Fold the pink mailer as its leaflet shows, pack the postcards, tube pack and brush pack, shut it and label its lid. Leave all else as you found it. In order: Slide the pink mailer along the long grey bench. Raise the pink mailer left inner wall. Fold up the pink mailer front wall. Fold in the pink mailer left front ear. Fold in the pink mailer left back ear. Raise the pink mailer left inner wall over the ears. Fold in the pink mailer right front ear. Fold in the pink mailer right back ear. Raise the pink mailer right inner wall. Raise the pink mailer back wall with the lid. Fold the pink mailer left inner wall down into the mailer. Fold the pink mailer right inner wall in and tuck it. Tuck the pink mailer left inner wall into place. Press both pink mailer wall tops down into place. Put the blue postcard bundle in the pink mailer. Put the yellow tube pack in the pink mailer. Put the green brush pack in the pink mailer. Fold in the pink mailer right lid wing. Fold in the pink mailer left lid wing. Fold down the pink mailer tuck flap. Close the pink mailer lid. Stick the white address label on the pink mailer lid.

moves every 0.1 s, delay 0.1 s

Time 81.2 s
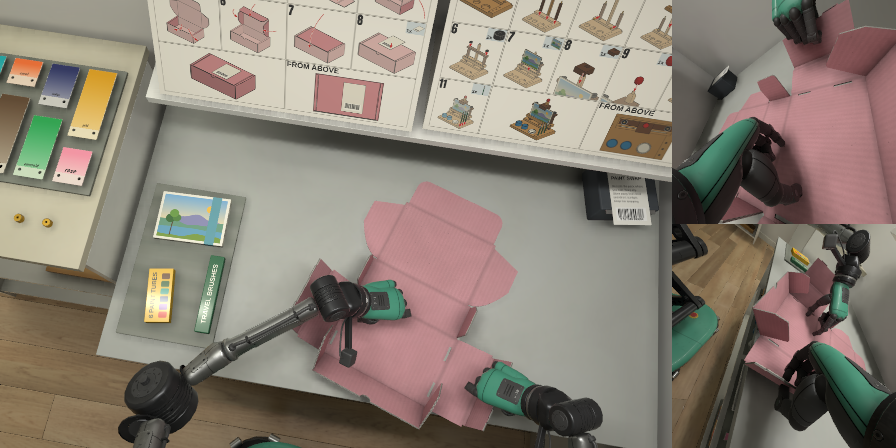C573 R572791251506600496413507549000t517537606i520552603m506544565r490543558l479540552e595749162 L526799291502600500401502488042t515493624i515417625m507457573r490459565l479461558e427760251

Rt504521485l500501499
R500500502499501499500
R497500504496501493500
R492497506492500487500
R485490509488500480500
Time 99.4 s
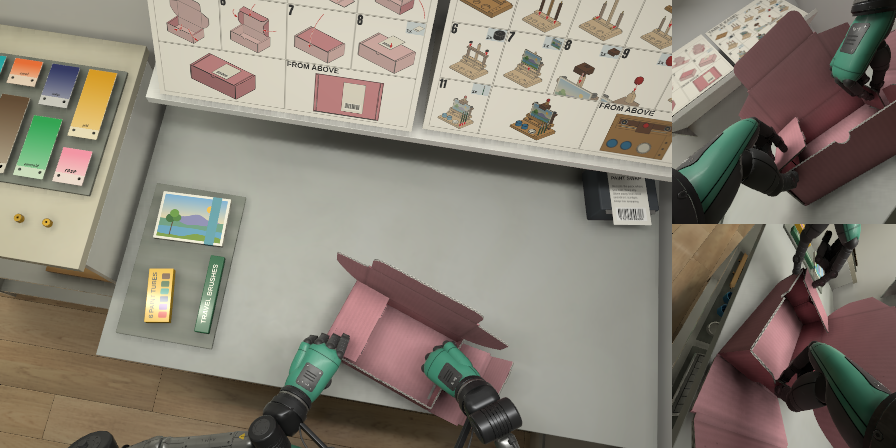C573 R554792267530591528418510556000t515539624i517550625m507545563r490543556l478542550e592753166 L502781272527586544455551427016t516475624i516432624m507456569r490459562l479460556e397776222

L501506506t499500500i500501501m500500497l500500498
L502506507500501501500t500501500i499499501r500499498l500499498
L502507507501500501500t500501500i499497501m500499499
L501507507501500500500t500501500i499496501m500499500l500499500
L501507507t500502501i499496501m500500502r500500501l500500502
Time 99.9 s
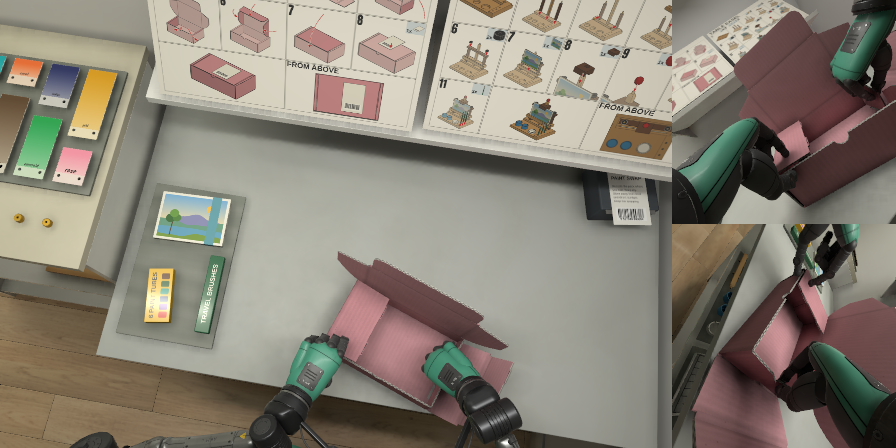C573 R554792267530591528418510556000t515539624i517550625m507545563r490543556l478542550e592753166 L503781273528585544456552427013t515476623i516440624m507456566r490459558l479460553e397776222

L501507508t500502501i499497501m500500503r500500502
L500508508497500503500t500502501m500500503r500500503l501501503
L499509509493500505500i500498500m500500503r500500503
L498509510491500506500i500498500l501501502
L497509509492500505500m499500502r500500502
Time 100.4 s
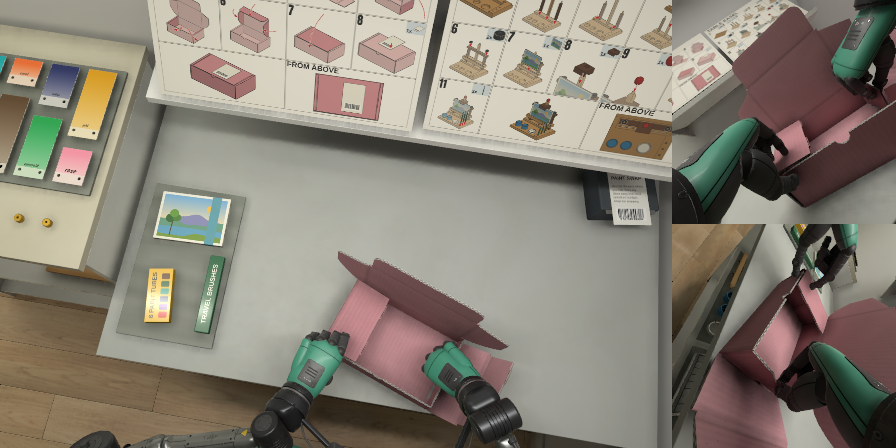C573 R555792267530591528418510556000t514539624i517550625m507545563r490543556l478542550e592753166 L503782274526587542455550426021t515481625i515434625m507456569r490459561l479460556e398776223

L497509507495500504500m499500502l500500501
L498509506497500503500l500500501
Lt499499500r500501501l500500501
Lm500500501
Lt499498499i499501500l500500501
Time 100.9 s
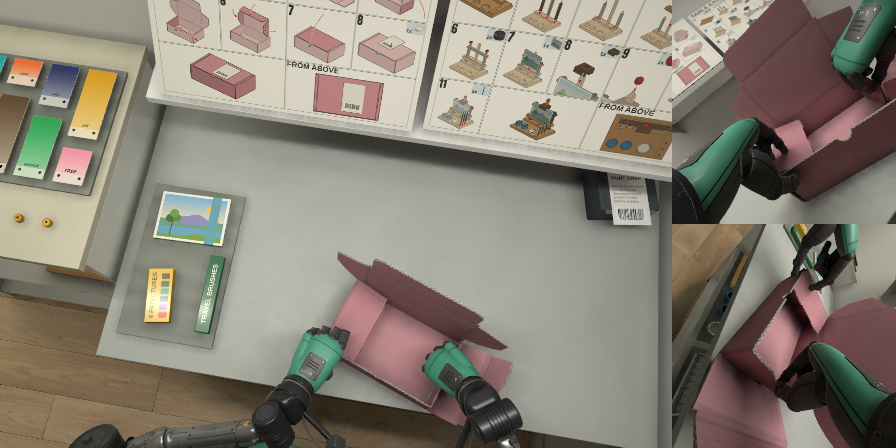C573 R555792267530591528418510556000t514539624i517550625m507545563r490543556l478542550e592753166 L502783275523590537453543423022t516481625i516433625m506456572r490460564l479461558e399775225

L499508506t500493498i500506499l501500500
L499509506t500493499m500500499r500499499l500500499
L498510506m500500498r500499498l500500498
hold
L499510506
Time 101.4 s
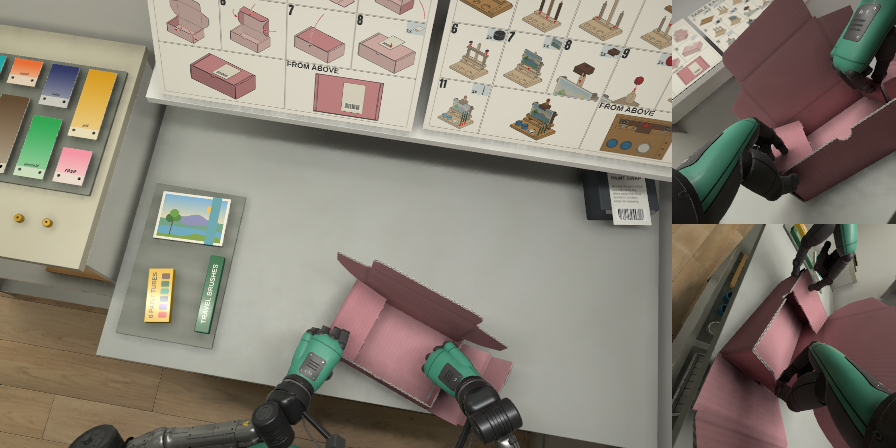C573 R555792267530591528418510556000t514539624i517550625m507545563r490543556l478542550e592753166 L502783275523590537453543423020t516480624i516433625m506456571r490459563l479461557e399775225

L499510506m500500499
Lr499500499
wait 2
L499510506l500499499
R502516501 L499511506m500500499
R502512501
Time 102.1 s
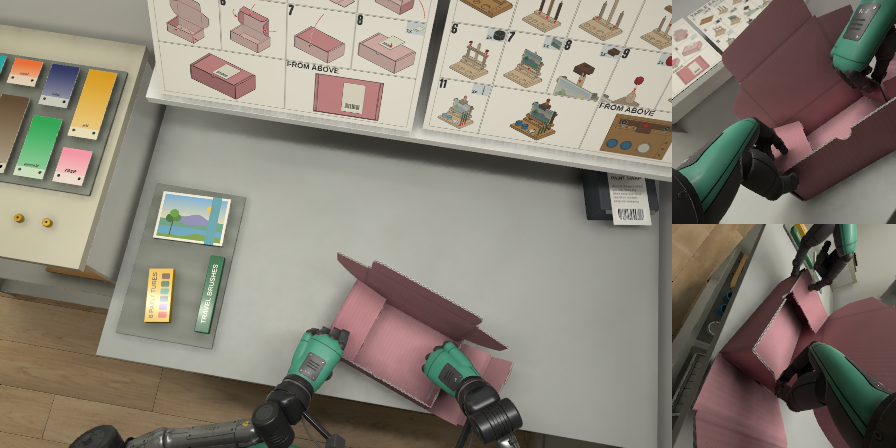C573 R555792267530591528418510556000t514539624i517550625m507545563r490543556l478542550e592753166 L502783275523590537453543423020t516479624i516433625m506456569r490459562l478461556e399775225

R502507501
R502503502
R502500502t504530485i506471483
R501500502t501511496i502489496 Lt500494499i500506499
R500501501t499500500i500501500 Lr500500499
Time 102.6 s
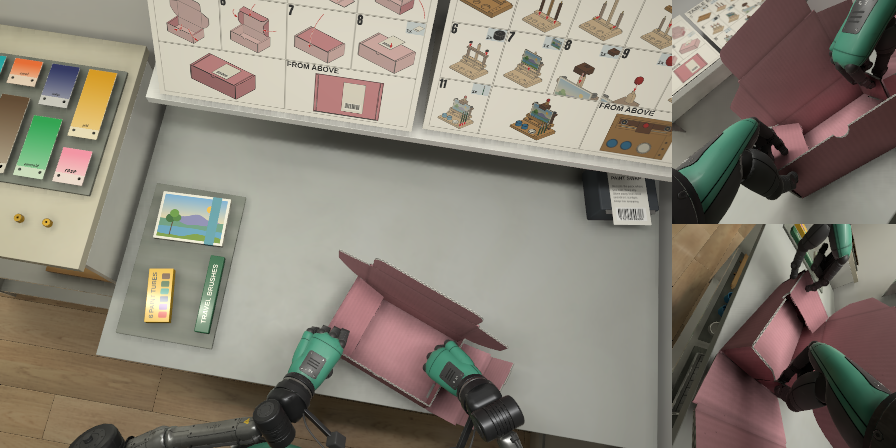C573 R555791267530592526418511555000t515539624i517551625m507545563r490543556l478542550e592752167 L502785276522591536453542423017t515478624i516435624m506456568r490459561l478460555e399776225

Rt500499500i500501500
Rt500499500i500501500 Lm500500499l501500499
Rt501498499i500502499 Lm500499498r500499498
Rt501495499i499506499m500500502r500499501l500499501 Lt501497500i500504500l500500498
Rt501494500i499509500r500499502l501497503 Lt501498500i500502500l500500499
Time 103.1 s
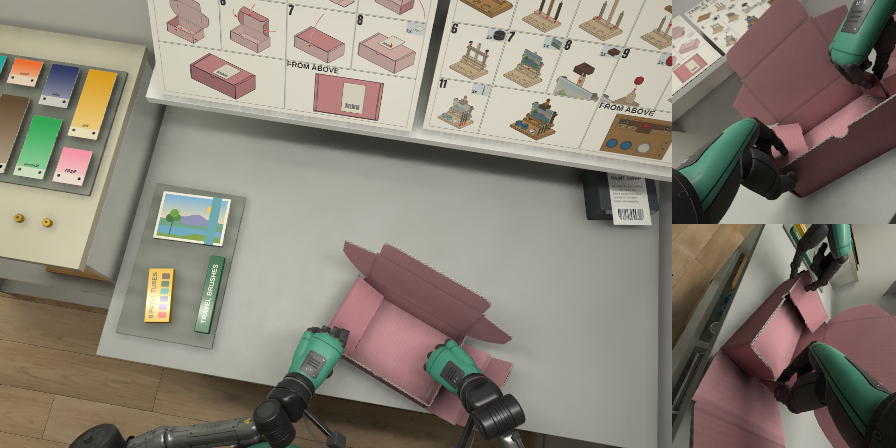C573 R555791267530592526418511555000t514536624i517553625m507545563r490543556l478542550e592752167 L503785276522591536453542423016t514477624i515436625m506456567r490459560l479460555e399776225

Rt500497501i499507501m500499507r500498506l500499504 Lt501499500i500501500m500500501r500500501
Rm500499504r500499504l500499503 Lt501500500m500501502l501500502
R500498500t500497500i499504500m500498505r500499507l501499505e502496501 Li500499500m500501503r500501502
R499487498t500491500i499509500m500499504r500499505l501499504 Lt501501500m500500503r500501502l501501502
R498474496500500501500t500486500i499514500r500499503l501500504 Lm500500503r500501502l500501502
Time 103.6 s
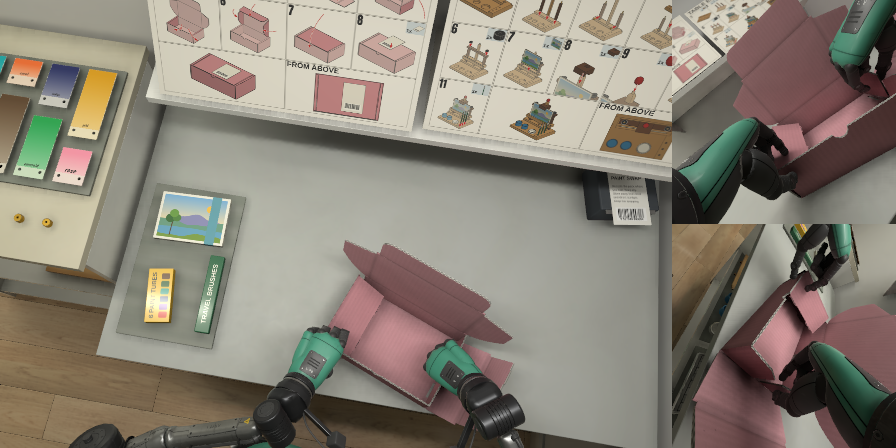C573 R555791267530592525417511555006t515532625i516562625m507544568r490541561l478540555e593752167 L503785276522591536453542423017t514478624i516436625m506457568r490459560l479460555e399776225

R497461495499500504500t500487500i500514500m499500502r500500502 Lt501500500i500501500r500500502
R496455493498499509500m499501502r500500501
R497455494497498517500 Lt501497500i500503500
R499460496497496525500 Lt500497500
R504466496497496530500m500500501 Lm500500499r500500499
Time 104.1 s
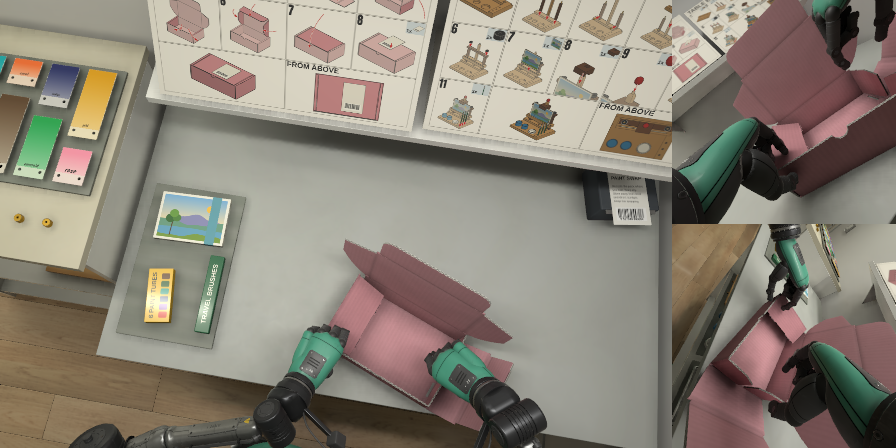C573 R553772264517595524416502554030t515516624i515579625m506543573r490540566l479539559e595746167 L502785276522591536453542423018t515478624i516434625m506457571r490459563l478461557e399776225

R510474493497496530500 Lt500498500
R525483485500498528500 Li500502500
R540491478503500525500 Lt501499500i500501500m500500501r500500501
R552500472505502519500 Lt500499500
R555509470506504514500e503499457 Lm500500502l501500501
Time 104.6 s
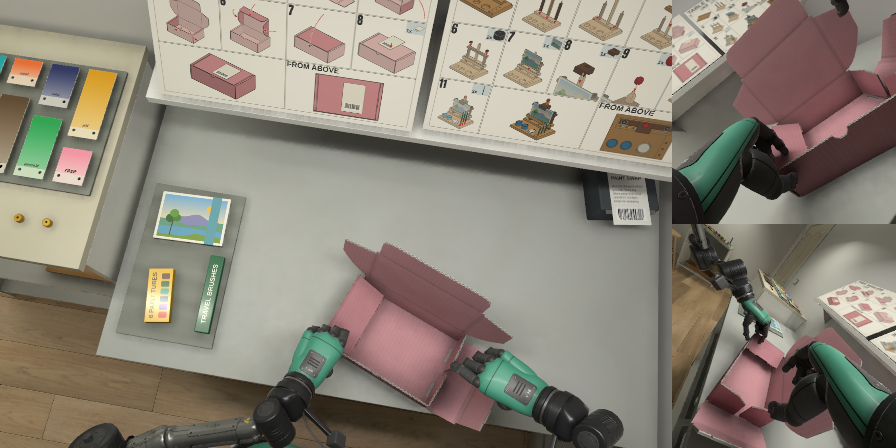C573 R560759258468592523423461550031t515515624i515579625m506543574r490540566l479539559e596748158 L502785276522591536453542423018t515478624i516435626m506457570r490459563l478461557e399776225

R551525472508506513500 Lr500500501
R543540476511509514500 Lt501500500
R527556485512511516500
R512560493512511515500
R502543499508507510500 Lr500500501
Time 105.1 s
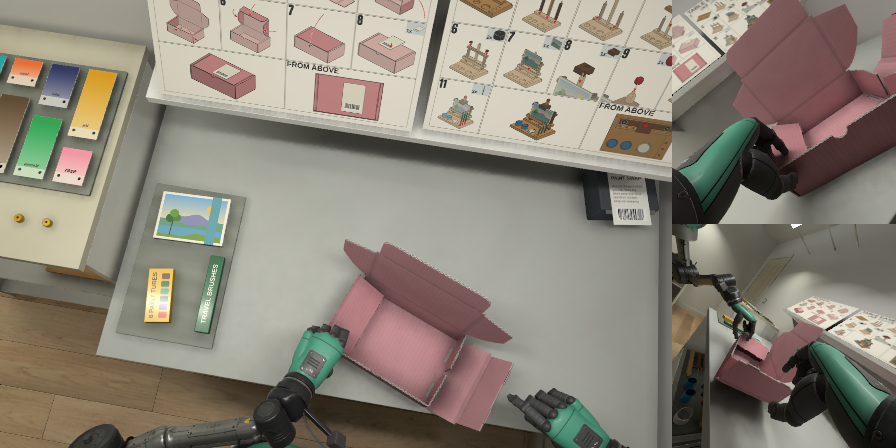C573 R583772246450575544443434549031t515515624i515579625m506543574r490540566l479539559e593754139 L503785276522591536453542422018t515478624i516434626m506457572r490459564l479461558e399775225

R500518500 Lm500499501
R500502500500501500500 Lt500499500l500500501
hold
hold
R500501501
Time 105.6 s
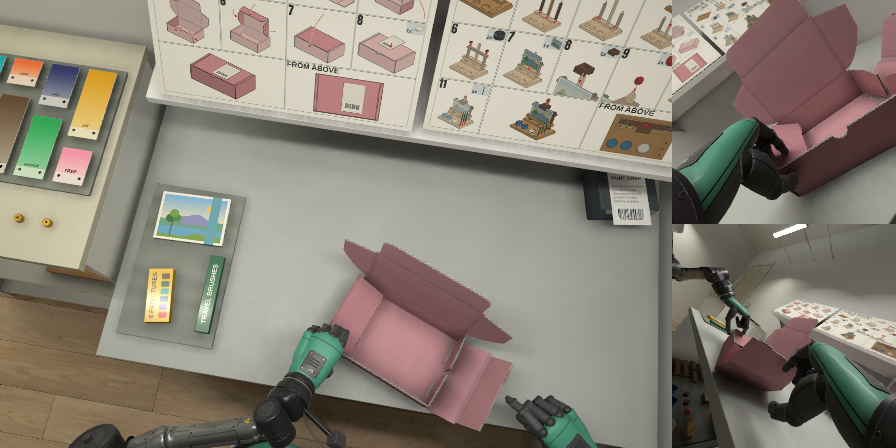C573 R583782245447567552453426547031t515515624i515579625m506543574r490540566l479539559e588762137 L503785276522591536453542422019t515479624i516434626m506456573r490459565l479461559e399775225

Re503497500
hold
hold
R493499504
R486498508501501500500
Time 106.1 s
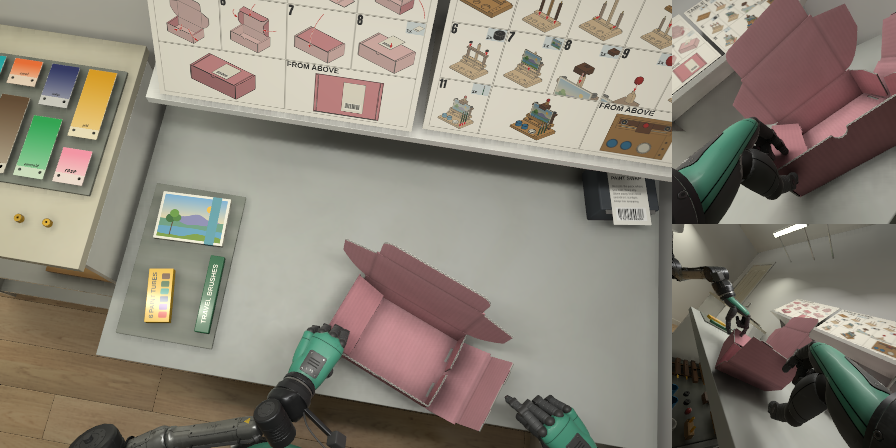C573 R583783246447567552453426547031t515515624i515579625m506543574r490540566l479539559e589761137 L503785276522591536453542422019t515479624i516434626m506456573r490459565l479461559e399776225

R479497512
R476496514501501501500
R474495516501502501500
R474496516
R474496515501502501500e497504505
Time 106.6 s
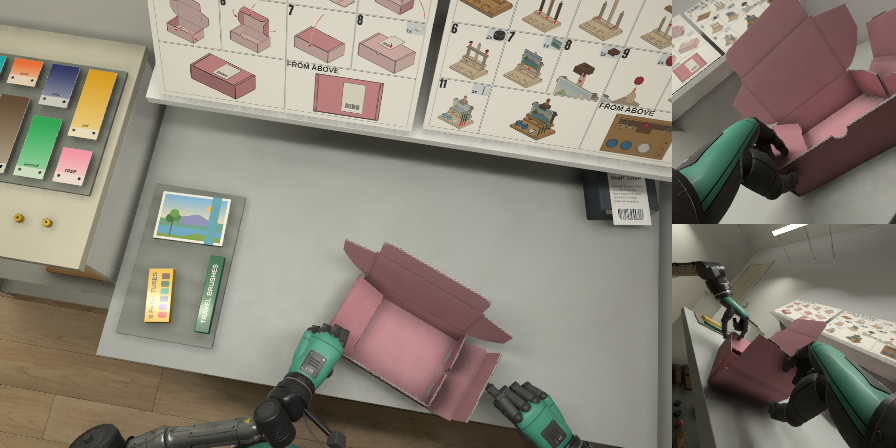C573 R572781252448566555455425547031t515515624i515579625m506543574r490540566l479539559e587764138 L503785276522591536453542422019t515479624i516434626m506456573r490459565l479461559e399776225

R474496515e498504505
R475497515e497505507
R476499514500501500500e496506508
R478500513499500499500i500499500e498503509
R480502512498498498500e501499512
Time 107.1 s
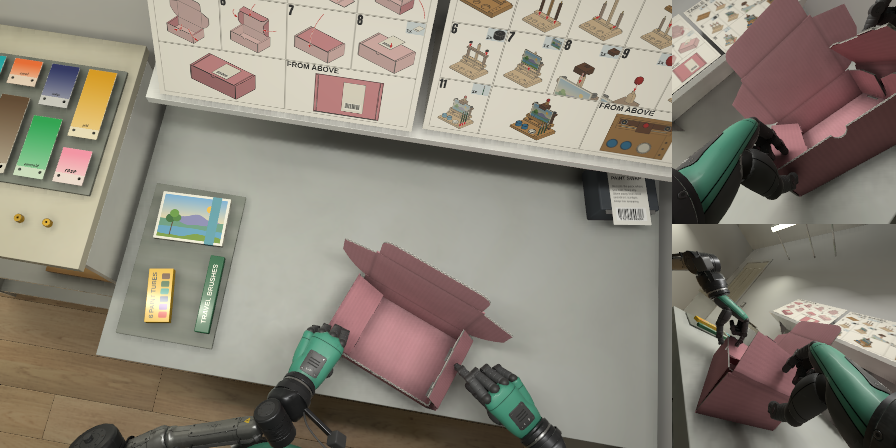C573 R559779260448565556456424548031t515515624i515579625m506543574r490540566l479539559e585766142 L503785276522591536453542422019t515479624i516434626m506456573r490459565l479461559e399776225

R484504511495495494500e507493517
R487506509492494492500
R492505505493496494500i500501501
R497502502497498497500
hold
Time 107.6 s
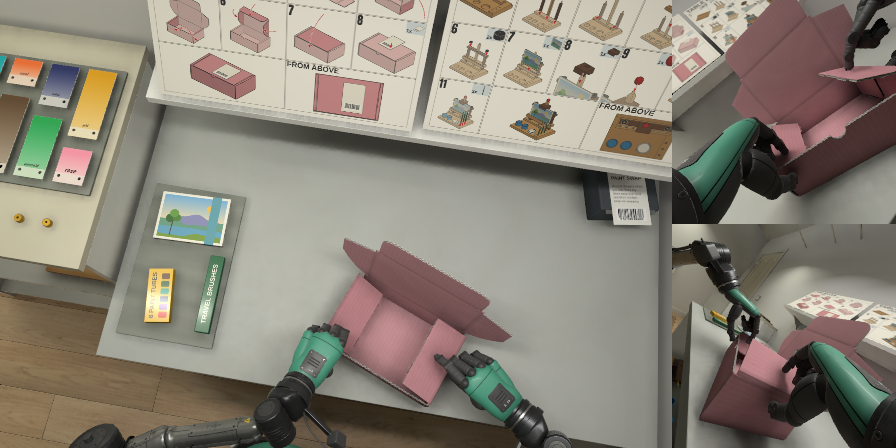C573 R552782264451574546446433551031t515515624i515579626m506543574r490540566l479539559e588764149 L503785276522591536453542422019t515479624i516434626m506456573r490459565l479461559e399776225

hold
R497502502496497496500t500503500i500497499 L498505501
R495504503492494491500t501505500i501493499m500500499 L498507501
R495505504491492488500t501512499i502486498m500500497r500500497l500500498 Lt500498500
R496507504491492489500t501519496i502479496l500500497
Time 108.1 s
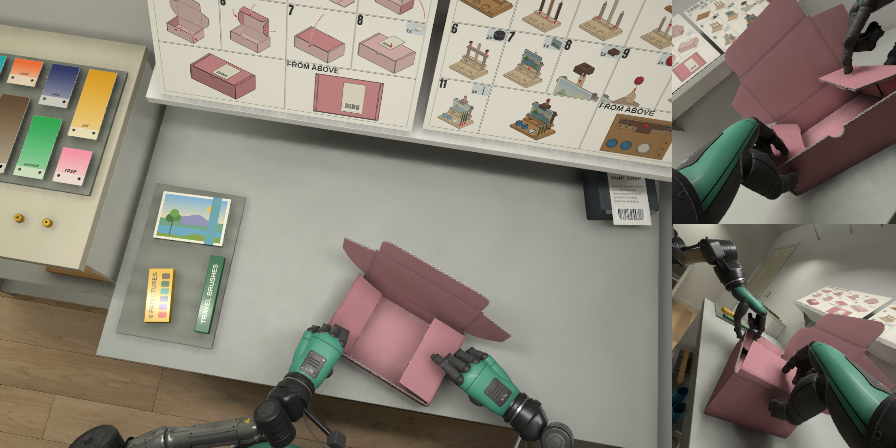C573 R551782264453579540440439551028t515517624i515578625m506543574r490540566l479539559e589761152 L502786276522591536453542422019t515478624i516434626m506456573r490459565l479461559e398776225

R498508502493494491500t502529491i504469490m500500497r500500497
R501508499495496494500t502521494i503479494m500500497r500500497l501501498
R502508498497496496500t501513497i501488497m500500497r500500497l501501498 L499503501
R502508497498496497500t500504500i500496500m500500497r500500497l500501498
R502507497500498501500t500501500i500494499r500501498l500500498
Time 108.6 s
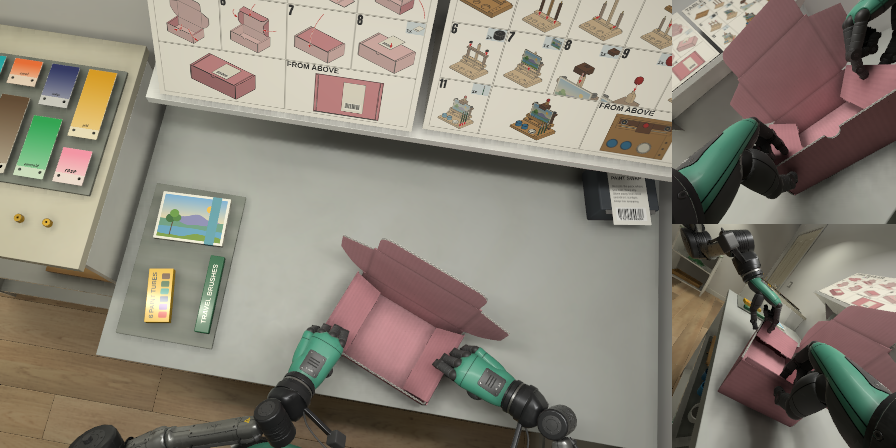C573 R552786264462589526426454550000t516537621i516561623m506543568r490540561l479540555e591758159 L502787276522591536453542422017t514477624i516434626m506456573r490459565l479461559e398776224

R502506497503499504500t501503500i502489497m500501499l500500499
R502505498503500504500t501505499i502486496
Rt501506499i503484495
R501504499t501506499i503482495
Rt501507498i503481493
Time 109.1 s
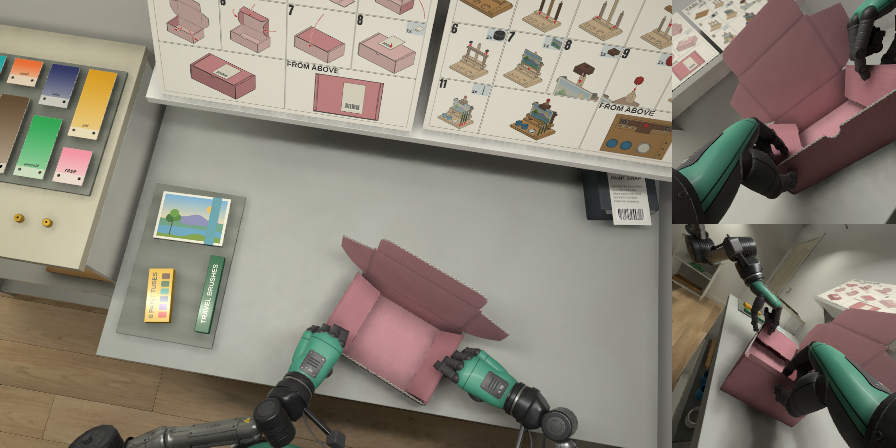C573 R552787263458587528428450548000t516539621i516562624m506544567r490541559l479540554e590759158 L502787276522591536453542422018t514477624i516434626m506456573r490459565l479461559e398776224

Rt501508498i503480493
Rt501508497i503479492
Rt501509496i504478491
R501505499t501510496i504477491
R500510500t501511496i504476490
